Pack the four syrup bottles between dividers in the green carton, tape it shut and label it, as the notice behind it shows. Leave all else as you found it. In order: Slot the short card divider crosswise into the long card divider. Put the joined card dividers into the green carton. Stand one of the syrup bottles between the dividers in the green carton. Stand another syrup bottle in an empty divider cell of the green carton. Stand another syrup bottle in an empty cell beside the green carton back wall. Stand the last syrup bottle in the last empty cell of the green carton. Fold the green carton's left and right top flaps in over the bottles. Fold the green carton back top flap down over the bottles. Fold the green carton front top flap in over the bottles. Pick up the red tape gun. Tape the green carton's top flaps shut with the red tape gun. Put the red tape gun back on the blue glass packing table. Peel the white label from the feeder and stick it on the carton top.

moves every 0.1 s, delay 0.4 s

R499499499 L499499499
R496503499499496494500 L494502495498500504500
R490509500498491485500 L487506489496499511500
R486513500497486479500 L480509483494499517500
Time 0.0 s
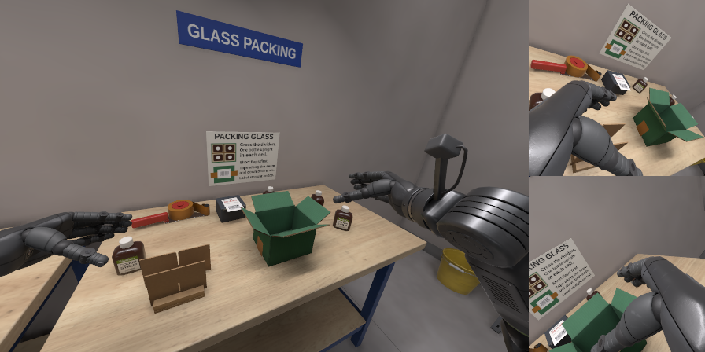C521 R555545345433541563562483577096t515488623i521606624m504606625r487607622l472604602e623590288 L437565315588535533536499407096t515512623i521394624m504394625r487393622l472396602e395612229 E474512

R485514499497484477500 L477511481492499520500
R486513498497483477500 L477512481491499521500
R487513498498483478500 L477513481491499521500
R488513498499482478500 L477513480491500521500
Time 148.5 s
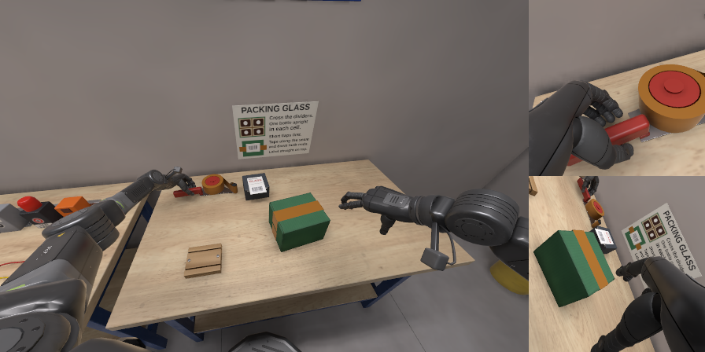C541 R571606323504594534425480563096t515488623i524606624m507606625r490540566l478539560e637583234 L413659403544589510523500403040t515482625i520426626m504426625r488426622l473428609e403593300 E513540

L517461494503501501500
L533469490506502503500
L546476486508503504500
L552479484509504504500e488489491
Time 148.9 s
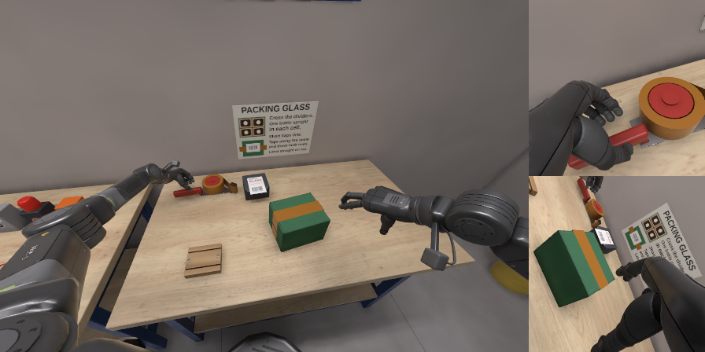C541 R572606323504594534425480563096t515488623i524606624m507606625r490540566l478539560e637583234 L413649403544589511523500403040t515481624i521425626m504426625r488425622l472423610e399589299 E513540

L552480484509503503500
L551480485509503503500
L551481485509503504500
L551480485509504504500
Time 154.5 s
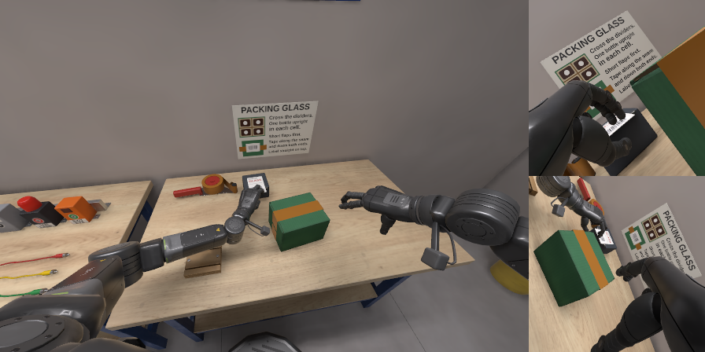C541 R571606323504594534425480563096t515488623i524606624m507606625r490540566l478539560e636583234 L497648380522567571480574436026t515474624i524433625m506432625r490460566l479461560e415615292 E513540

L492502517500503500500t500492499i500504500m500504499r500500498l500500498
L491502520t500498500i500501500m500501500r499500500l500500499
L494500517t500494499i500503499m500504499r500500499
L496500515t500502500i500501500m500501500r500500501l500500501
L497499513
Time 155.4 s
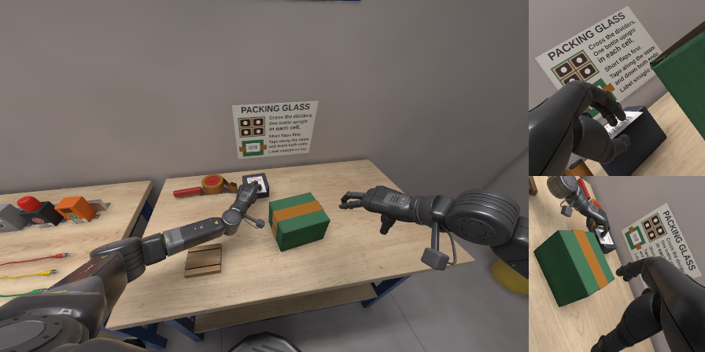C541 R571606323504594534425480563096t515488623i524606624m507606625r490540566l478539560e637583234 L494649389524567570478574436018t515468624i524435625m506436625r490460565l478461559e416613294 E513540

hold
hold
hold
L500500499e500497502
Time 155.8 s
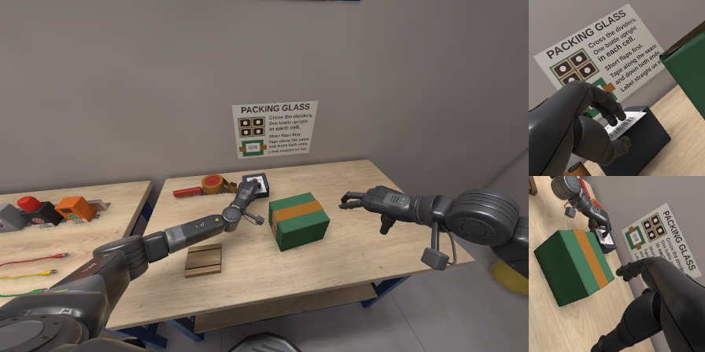C541 R571606323504594534425480563096t515488623i524606624m507606625r490540566l478539560e637583234 L494649391524567570478574436022t515471624i524434625m506435625r490460566l478461560e417613295 E513540

hold
L500499499
hold
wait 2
Rt500505501i500495501m500494500 Lt500496500i500505500m500504500
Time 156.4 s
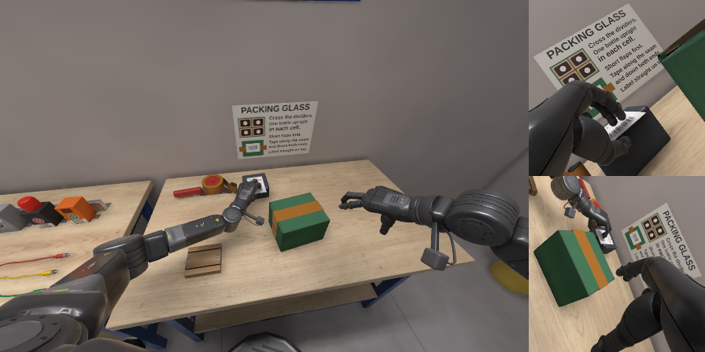C541 R571606323504594534425480563096t515488623i524606624m507606625r490540566l478539560e636583234 L494649391524567570478574436022t515471624i524434625m506435625r490460566l478461560e417613296 E513540

Rt500510501i500489501m500488500
Rt500513501i500488501m500487500 Li500505500m500504500
Rt500513500i500489500m500488500 Lt500497500i500505500m500504500
Rt500512500i500489500m500488500 Lt500497500i500505500m500504500
Rt500512500i500489500m500488500 Li500505500m500504500
Rt500514500i500489500m500488500 Lt500497500i500506500m500505500
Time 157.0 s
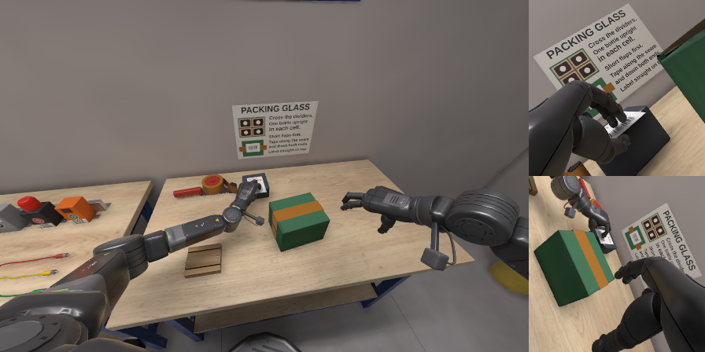C541 R571606323504594534425480563087t515495624i524597626m507598625r490540566l478539560e636583234 L494649391524567570478574436015t515468624i524439625m506438625r490460566l478461560e417613296 E513540

Rt500512500i500489500m500488500 Lt500501500i500501499m500505500
Rt500510500i500488500m500488500 Lt500498500i499502499m500501500
Rt500509500i500487500m500488500 Lt500493498i499503498m500502498r500500498l501500498
Rt500509500i500487500m500488500 Li499504499r500500497
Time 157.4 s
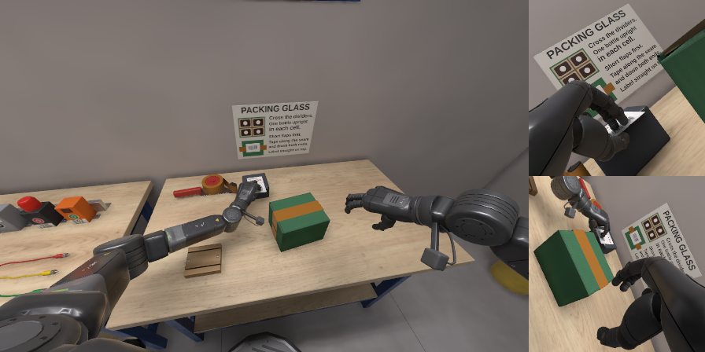C541 R571606323504594534425480563058t515510624i524584626m506583625r490540566l478539560e636583234 L494649391524567570478574436008t515466624i524443626m506442625r490460566l478461560e417613296 E513540

Rt500510500i500494500m500495500 Lt501492498i499505499m499504498l501500497
Rt500505500i500494500m500495500 Lt501494499r500500497
Rt500504500m500497500 Lr500500497l500500497
Rt500500499m500499500 Lt501494498i499506498r500500497
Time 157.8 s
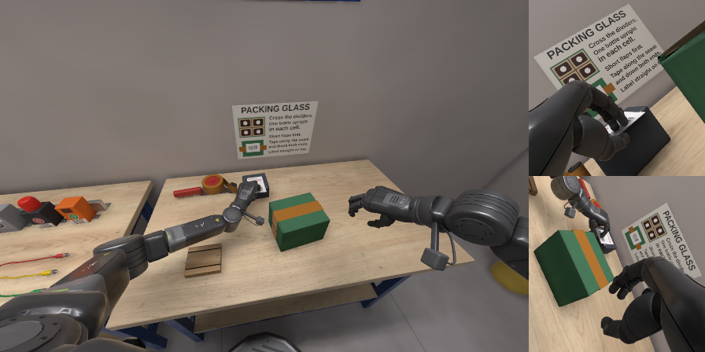C541 R571606323504594534425480563030t515523625i524569626m506568625r490540566l478539560e636583234 L494649391524567570478574437007t515465624i524444625m507443625r490460565l479461559e417613296 E513540

Rt500506499i499496499m500497499r500500499l501500499 Lr500500497l500499498
R498501507497499501500t500501500i500499500m500499500r499500500l501500500 L499496499r500500497l501499498
R495505521493498503500t500505499i500498499m500497499r500500499l500500499 L500487498l501499498
R492508534488497505500t500500501i500502500m500501500r500500501l500500501 L500480497r500499498l500499498
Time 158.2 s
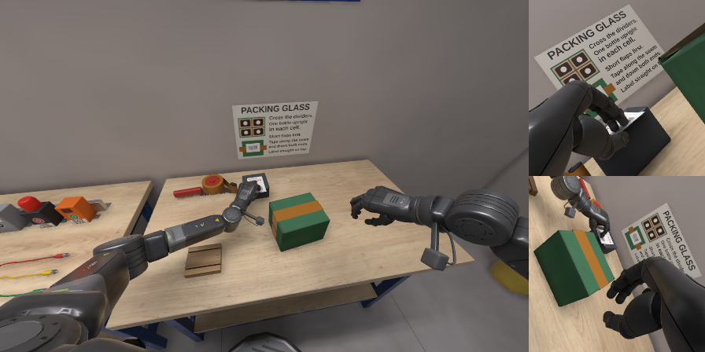C541 R571606323504594534425480563016t515530625i524561626m506562625r490540566l478539560e637583234 L494649391524567570478574437005t515464624i523445626m506444625r490460562l479461556e417613296 E513540

R490511542486496507500 L499475498t500497499i499504498
R489512545484496507500m500501501 L499470499m500502499r499499498l500499499
R489512547484495508500t500499500 L499463500i500502499r499499499l500499499e489482508
R489511546484495507500 L501457499500501500500e489478510
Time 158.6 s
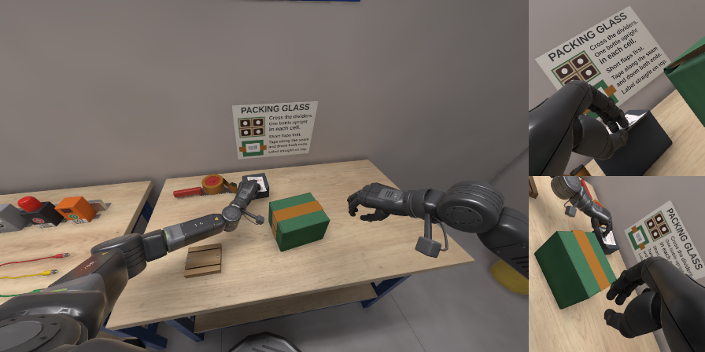C541 R570608328500596528424482563010t515534624i524559625m506560625r490540565l479539559e635584238 L494646390524567570478574437000t516461623i523448625m506446624r491460559l479460553e416612296 E513540

R490512546484496507500 L504454496r500498499e490477511
R491512541486497506500 L512458488500503499500e494482509
R493510533489497505500 L522464477500505498500e497487507
R496506521493498504500 L529470469499510497500
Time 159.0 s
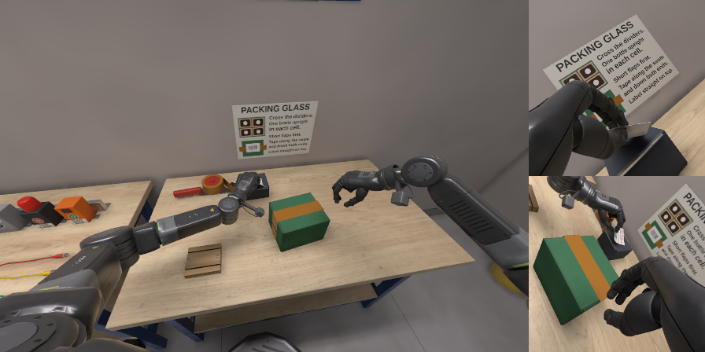C541 R566613345489599505422488561013t515533625i523561625m507561625r490540566l479539560e624588259 L494634390524567570478574436000t515461623i523449624m506447624r490459557l478458552e412607297 E513540

R499502509 L529477469497514496500
L524482474497517494500
L520486478497519494500m500502499
L517488482497519494500
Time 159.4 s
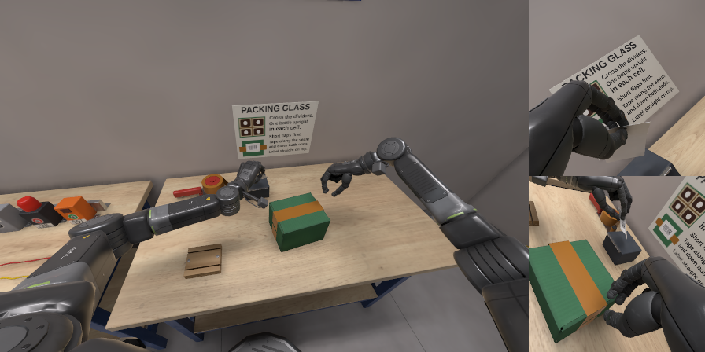C541 R561617360481597486419493558013t515533625i523561625m506561625r490540566l479539560e608586278 L501618384529567568476574437000t515461623i523449624m506447624r490457556l478458551e409599301 E513540

L514490485496519494500
L513491486496519493500t499498500
L513491486496519493500
L514491486497519494500
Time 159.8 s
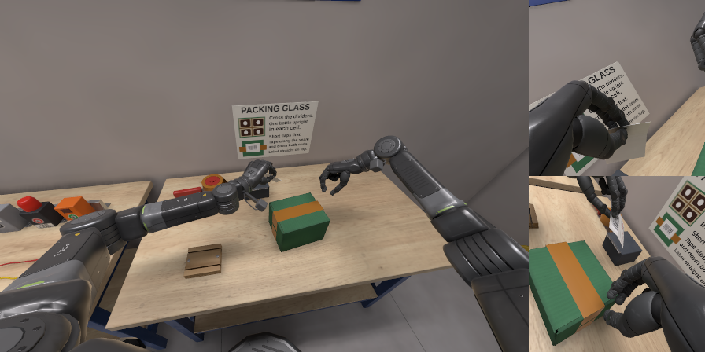C541 R561618361480597484419493558013t515533625i523561625m506561625r490540566l479539560e604584282 L511611374549567556467574441000t515461623i523449624m506447624r490457556l478458551e407596301 E513540

L514491486497519494500t500497499m500502499
L514493486497518494500m500503499
L515495486496518494500
L515497486496519494500
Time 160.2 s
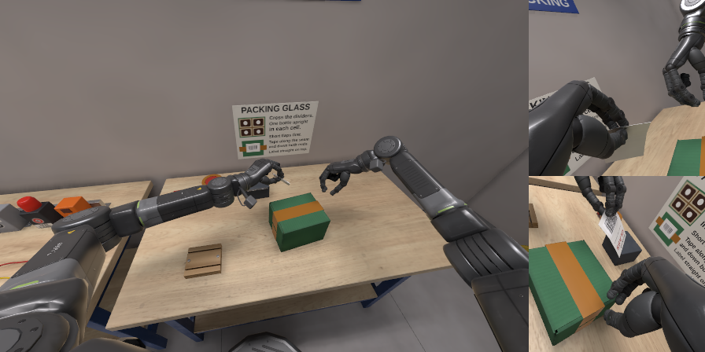C541 R561618361480597484419493558013t515533625i523561625m506561625r490540566l479539560e604584282 L517608368567564538459574447000t515461623i523449624m506447624r490457556l478458551e405594301 E513540

L515499486497519493500m500502499
L514503486497519493500t500496499e519512506
L514505487497518494500
L514507487497518494500
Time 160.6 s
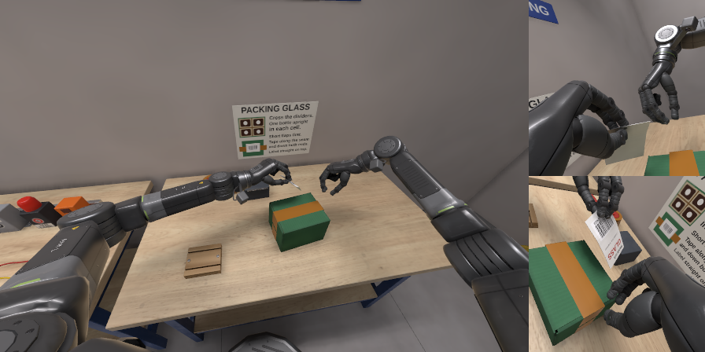C541 R561618361480597484419493558013t515533625i523561625m506561625r490540566l479539560e604584282 L523606362579559516453575455000t515461623i523449624m506448624r490457556l478458551e407592303 E513540

L514508488497518494500
L511507490497514496500
L506503494
L501500497
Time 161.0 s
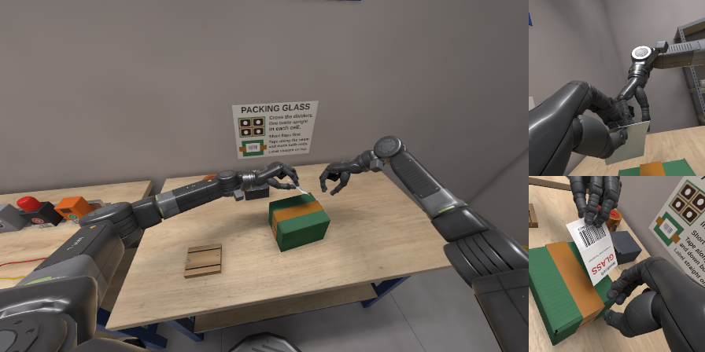C541 R561618361480597484419493558013t515533625i523561625m506561625r490540566l479539560e604584281 L529607356585552492449578464000t515461623i523449624m506448624r490457556l478458551e414595306 E513540

hold
Lt501496499
hold
Lm500503499
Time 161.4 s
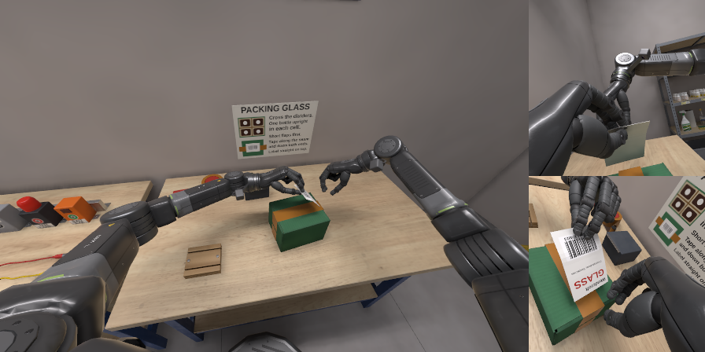C541 R561618361480597484419493558013t515533625i523561625m506561625r490540566l479539560e604584281 L533609352585547477448580470000t515461623i523449624m506448624r490457556l478458551e421598309 E513540

hold
R499499499
hold
Li499503500
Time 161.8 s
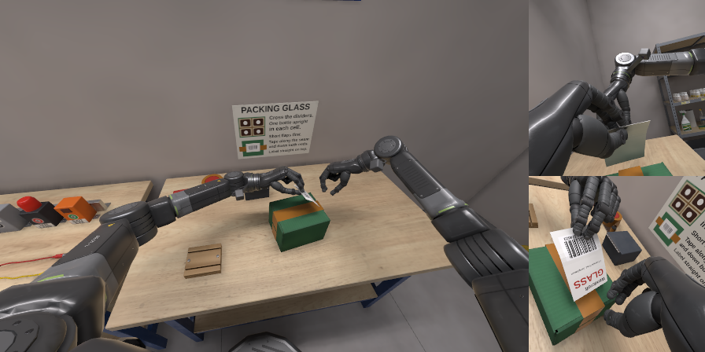C541 R561618361480597484419493558013t515533625i523561625m506561625r490540566l479539560e604584281 L533609352585547477448580470000t515461623i523449624m506448624r490457556l478458551e421598309 E513540

hold
hold
R491502496 L499508501500506501500
R483506494 L496517502499511503500
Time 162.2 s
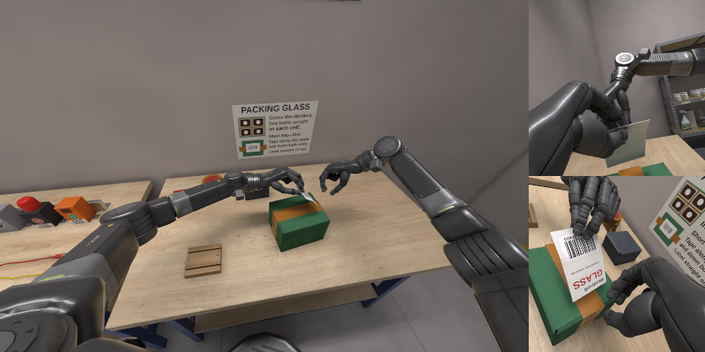C541 R561618361480597484419493558013t515533625i523561625m506561625r490540566l479539560e604584281 L533609352585547477448580470000t515461623i523449624m506448624r490457556l478458551e421598309 E513540

R477508493500499500500 L493521501499511503500
R477509492 L490520498500506502500
R476508492500499500500 L488520495500503501500
R476509491 L487520495500501501500
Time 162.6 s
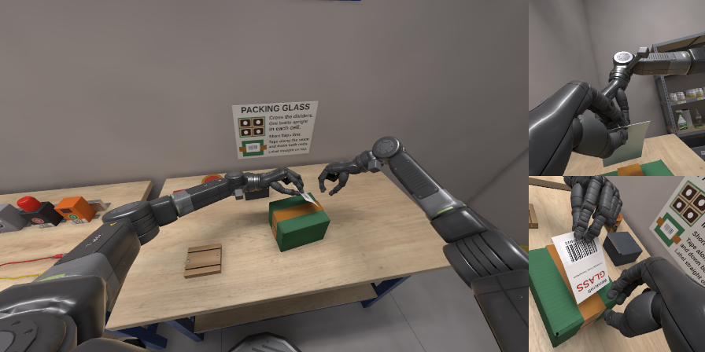C541 R559618360480597485419493558013t515533625i523561625m506561625r490540566l479539560e604585282 L532612353583548473446579472000t515461624i523449625m506449624r490457556l478458551e422597309 E513540

R479510492500499500500 L489518496500500502500
R484512494 L492518497
R488514496 L495517497499500503500
R490514496 L496516497
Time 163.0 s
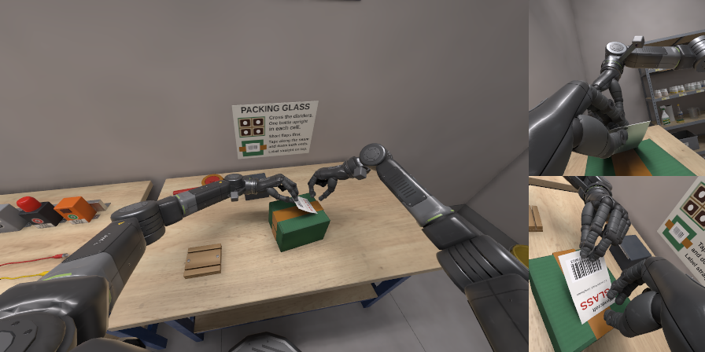C541 R550622358480597484418493557013t515533625i523561625m506561625r490540566l479539560e603589280 L528620352580550466441577476000t515461624i523449625m506449624r490457556l478458551e426598310 E513540

R494513497 L498510498499500502500
R497511497
R499509498
R500507498
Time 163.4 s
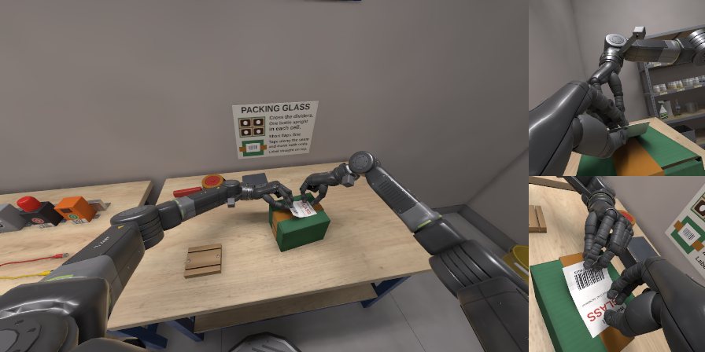C541 R543628356481597484418493557013t515533625i523561625m506561625r490540566l479539560e601592280 L525628351578552466439575475000t515461624i523449625m506449624r490457556l478458551e425601309 E513540

R500505499
hold
Rm500502501
hold
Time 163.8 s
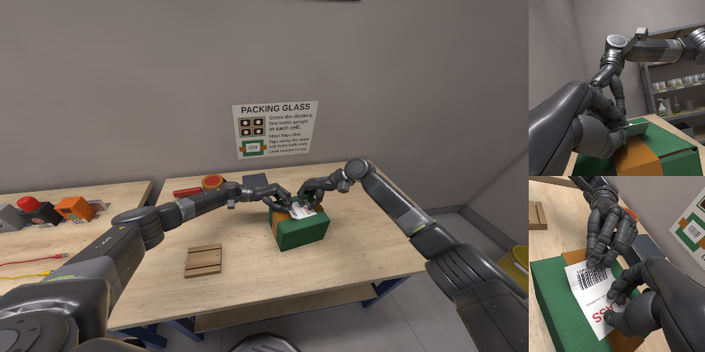C541 R542632355481597484418493557013t515533625i523561625m506560625r490540566l479539560e600595279 L524630351578553465438575475000t515461624i523449625m506449624r490457556l478458551e425601308 E513540

Rt499500500
hold
Li500502499
Lt500499500i500501500m500501500
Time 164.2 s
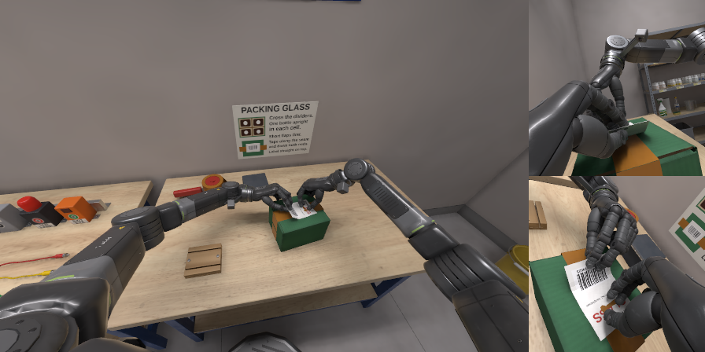C541 R542633356480597484418493557012t516533624i523561625m507560625r490540566l479539560e599595280 L524630351578553465438575475000t515461624i523449625m506449624r490457556l478458551e426601309 E513540

Lt500501500i500499500m500499500
Lt500502500i500499500m500498500
Rm499502501 Lt500502500i500497500m500497500
Lt500503500i500497500m500497500
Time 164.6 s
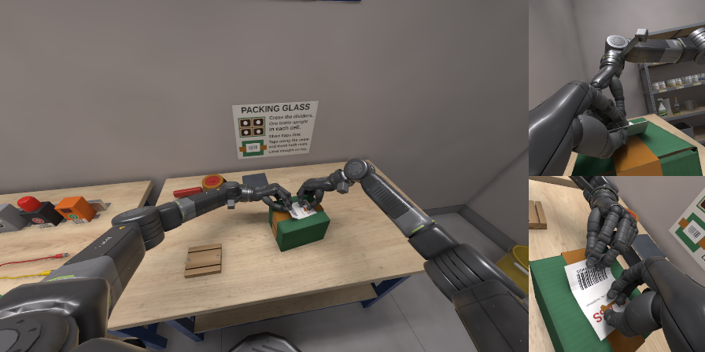C541 R542633356481597484418493557012t515533624i523561625m507560625r490540566l479539560e599595280 L524630351578553465438575475000t515461624i523449625m506449624r490457556l478458551e426601309 E513540

L499498499t500506500i500492500m500493500r500501501l500501501
L495496497t500509500i500490500m500492501r500502504l500500503
Rt499499500 L490493496t501509500m500493501l500502505
Rm500502501 L486491495m500496501r500501507l500501503
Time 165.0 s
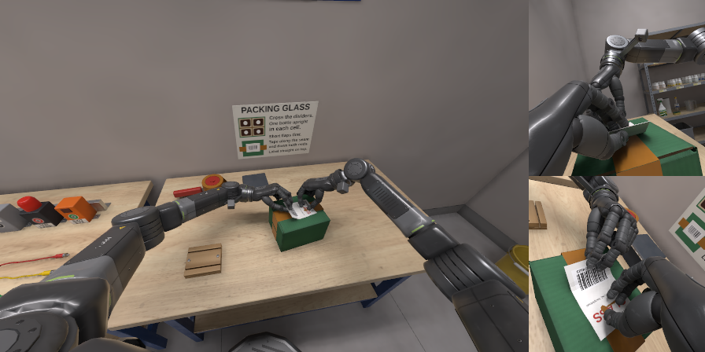C541 R542633356481597484418493557012t515533624i523561625m506560625r490540566l479539560e599595280 L525630351578553465438575475001t515463624i523447625m506447624r490457556l478458551e426601309 E513540

L483490495t500500501m500498501l500501502
L478487492t500497501r500500504l501501503
Rm501503502 L471482490r500500502
L463477487r500500502l501501503
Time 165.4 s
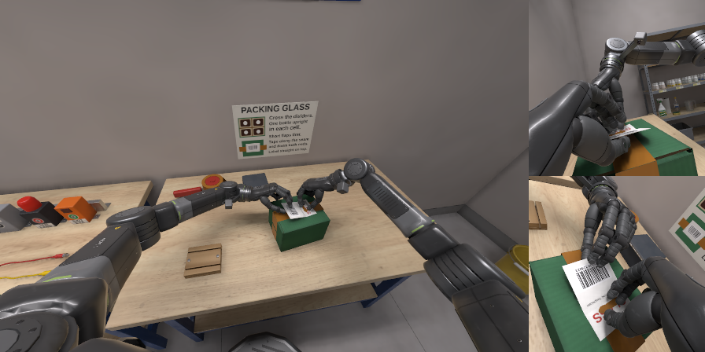C541 R542633356480597484418493557013t515533624i523561625m506560625r490540566l479539560e599595280 L522628350578553465438575475019t515472624i523438625m506438624r490459560l478460555e423601308 E513540

L459475486t500499500
Rt498500500 L463478487
L473483490
L486490494
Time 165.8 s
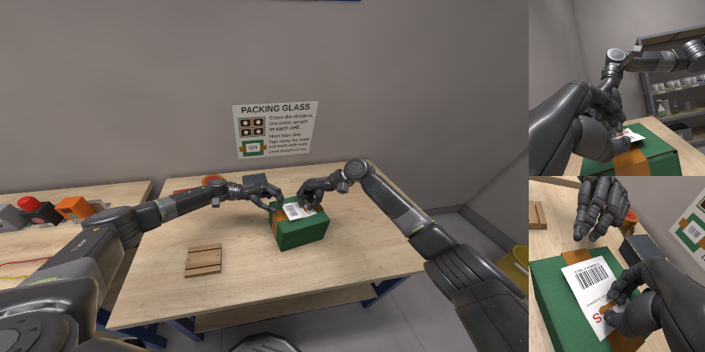C541 R542633356480597484418493557013t515533624i523561625m506560625r490540566l479539560e599595280 L512623347578553466438574475019t515471625i523437625m506437625r490459565l479461558e414597305 E513540

Rm500504502
hold
hold
hold
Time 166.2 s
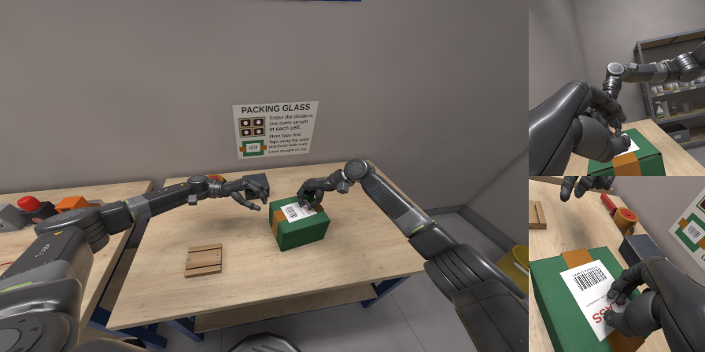C541 R542633356481597484418493557013t515533624i523561625m506560625r490540566l479539560e600595280 L499615343578553466438575475018t515470625i523437625m506437625r490459566l479461559e401591299 E513540

Rt498499501
L501499499
Rm500505502
hold
Rt498499500
hold
Rm501504502
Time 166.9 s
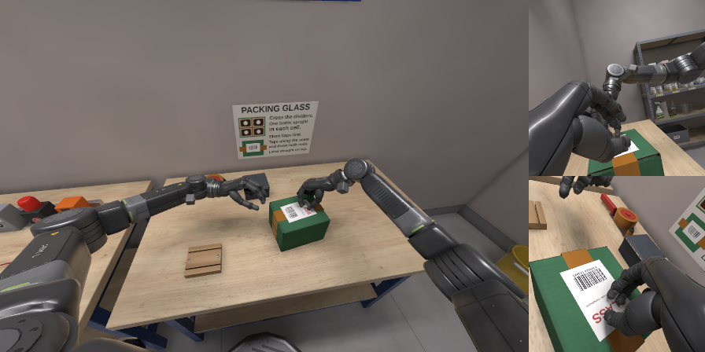C541 R542632356480597484418493557012t515533625i523561625m506561625r490540566l479539560e600595280 L499615343578553465438575475018t515470625i523437625m506437625r490459566l479461559e400591299 E513540

R498503497t498498500
R492503495
R486503493e499501500
R482503492t501500499m500502501
R482503492
R481503492t502501500m500502501
R482503492t502501500
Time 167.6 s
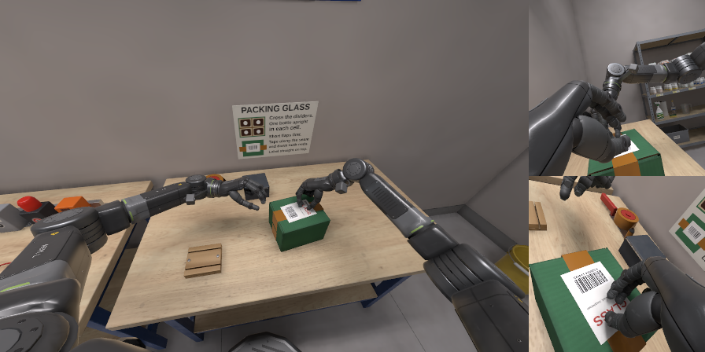C541 R540632355481597484418493557015t512531625i523561625m507562626r490540566l479539560e599595280 L499615342578553465438575475018t515470625i523437625m506437625r490459566l479461559e400591299 E513540

R481502491t502500500m500502501 L501499499
R482502492t502505499i500497499m500498499r500500498l500500498
R482502492t501507498i500496499m500497499r500500497
R485500493l501500497
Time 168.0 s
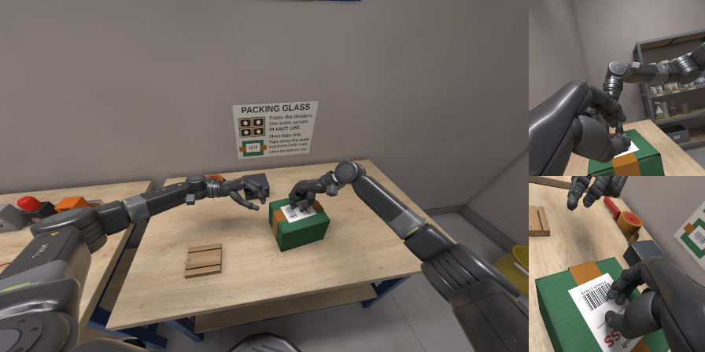C541 R533633353481597484418493557014t513532624i523561625m507560625r490540566l479539560e599596280 L499615342578553465438575475018t515470625i523437625m506437625r490459566l479461559e400591298 E513540

R490496494t500503499r500500497
R497489497t500495502i500503501m500505502r500500502l500500502
R505482500r500500502l500500502
R511477502
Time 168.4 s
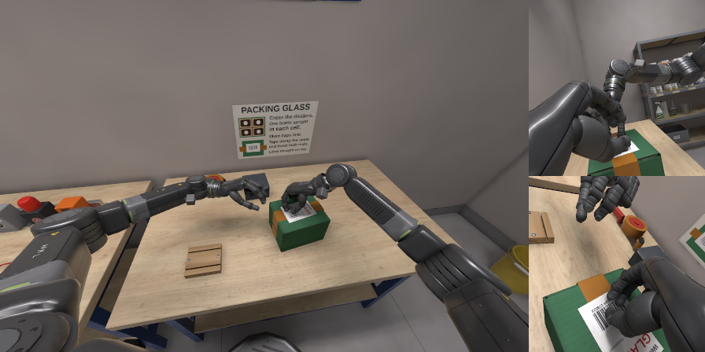C541 R526633350481597484418493557005t515537623i523558625m506557623r490540564l479539558e597597280 L499615342578553465438575475018t515470625i523437625m506437625r490459566l479461559e400591298 E513540

R513476503r500500501
R511481502
hold
R502497499
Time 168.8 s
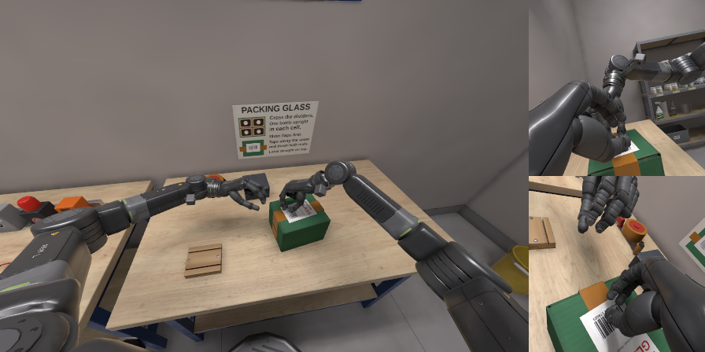C541 R525628350481597484418493557011t515534624i523560625m506560625r490540565l479539559e597596281 L499615342578553465438575475018t515470625i523437625m506437625r490459566l479461559e400591298 E513540

hold
hold
R516495501t500494500i500506500m500505500 L494495489t500505500i501494500m500494500
R533491503t500489500i500511500m500511500 L486491479t500510500i501489500m500489500
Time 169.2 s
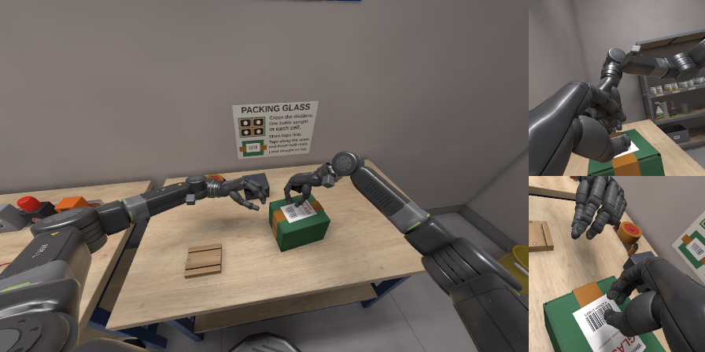C541 R529623351481597484418493557012t515533624i523560625m506561625r490540566l479539559e598593282 L499615342578553465438575475018t515470625i523437625m506437625r490459566l479461559e400591298 E513540

R548488505t500484500i500516500m500515500 L479487471t500515500i500485500m500485500
R553486505t500486500i500514500m500514500e518486494 L478487468
R557485507 L481488472
R557485507 L486491479i500498500m500498500
R557486507 L492495488
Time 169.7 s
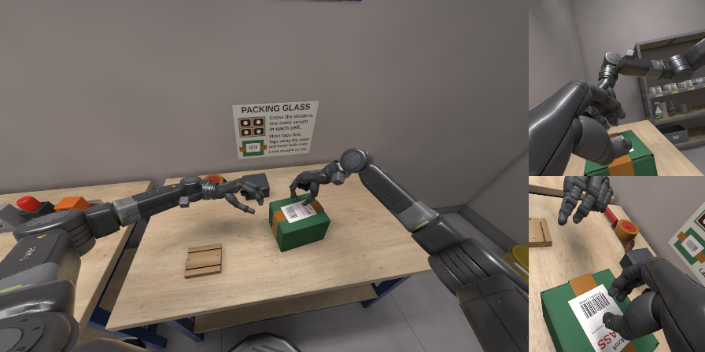C541 R537621352481597484418493557027t515526625i523568625m506568625r490540566l479539559e601592281 L495613337578553465438575475032t515477625i524429625m506429625r490459566l479461559e396589295 E513540

R557486507
R557486507
R555486507
R545488505
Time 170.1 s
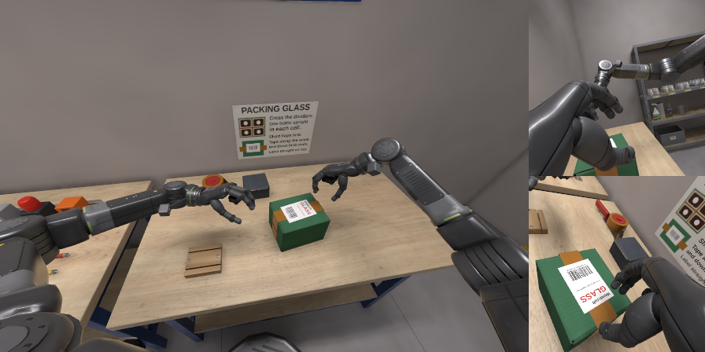C541 R559615356480597484418493557049t515515625i523579625m506579625r490540566l479539559e607587279 L488609328578553466438575475050t515486625i523421625m506421625r490459566l479461559e386584287 E513540

R533491503
R518495501
hold
hold
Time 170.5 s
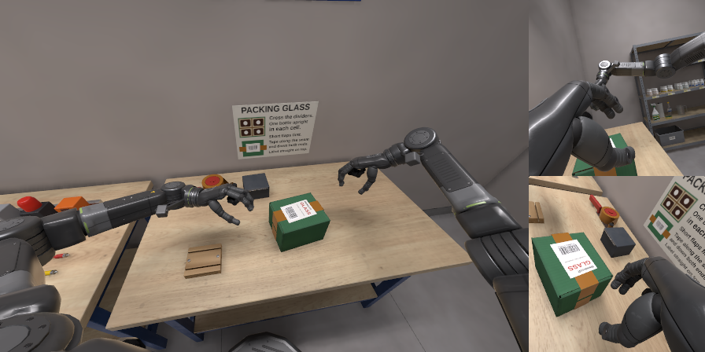C541 R581610359480597484418493557050t515515625i523579625m506580625r490540566l479539559e609580280 L487609327578553465438575475050t515486625i524421625m506421625r490459566l479461559e385583286 E513540

hold
hold
hold
hold
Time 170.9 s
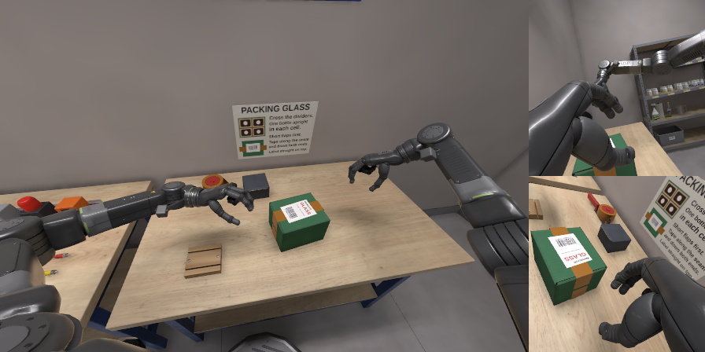C541 R588608360480597484418493557050t515515625i523579625m506580625r490540566l479539559e608575282 L487609327578553465438575475050t515486625i524421625m506421625r490459566l479461559e385583286 E513540

hold
hold
hold
hold
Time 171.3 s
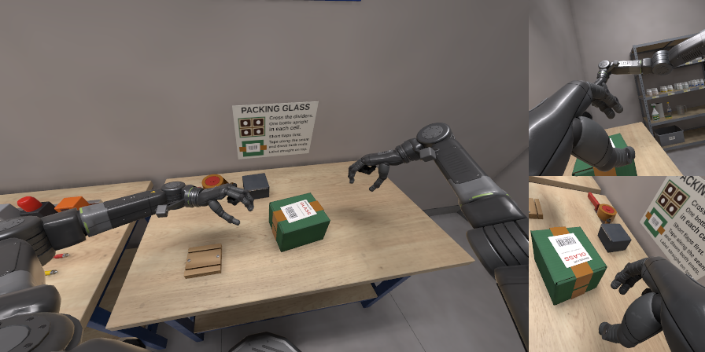C541 R588608360481597484418493557050t515515625i523579625m506580625r490540566l479539559e608575282 L487609327578553465438575475050t515486625i524421625m506421625r490459566l479461559e385583286 E513540

hold
hold
hold
